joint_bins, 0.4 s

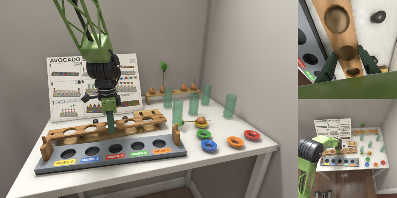R joints -2 45 105 0 29 63, 850 29 30, 0 0 -100, 87 49 0, 58. Torso joints 680. Base. Camera 323 -252 402, 89 21 -40, 23 -97 -1

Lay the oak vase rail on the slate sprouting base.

133 109 140 127 136 136 111 128 128 128 128
